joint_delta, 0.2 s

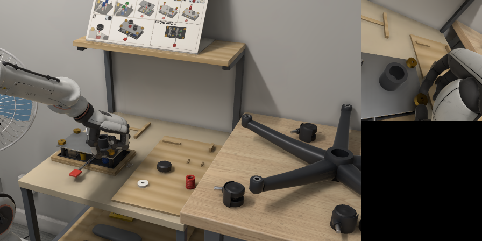R joints 0 -14 134 -49 36 51, 520 -54 58, 3 -2 -100, 86 -51 4, 7, tips 21 46 154, 28 85 157, 9 63 98, -14 58 89, -31 57 79. Torso joints 342. Base. Camera -494 -786 785, 81 39 -44, 43 -90 1

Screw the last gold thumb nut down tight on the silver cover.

R499500500499501501493t505503499i497498499m500500500r500500500l500500500 B500500500
